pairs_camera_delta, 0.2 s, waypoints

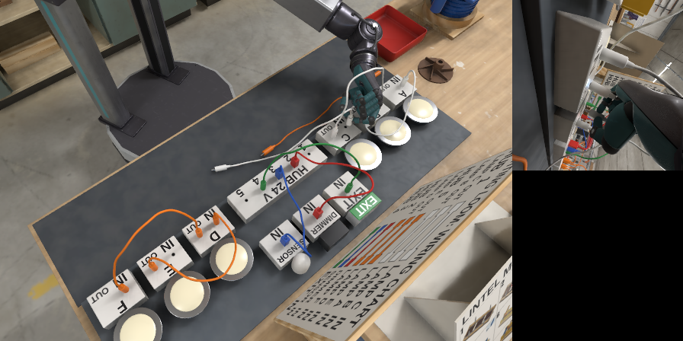R 221 -119 869, -67 74 -5, 69 60 -41, 0, tips 15 37 104, 19 57 104, 7 32 69, -8 29 63, -17 31 56. Base. Camera 769, 1 -49 -87

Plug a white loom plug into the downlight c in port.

position x=+0 y=+0 z=+0 thumb thumb_x=+2 thumb_y=+9 thumb_z=-6 index index_x=+2 index_y=-8 index_z=-5 middle middle_x=+0 middle_y=+0 middle_z=+0 ring ring_x=+0 ring_y=+0 ring_z=-1 little little_x=+0 little_y=+0 little_z=+1 | base forward=+0 left=+0 turn_left=+0.0
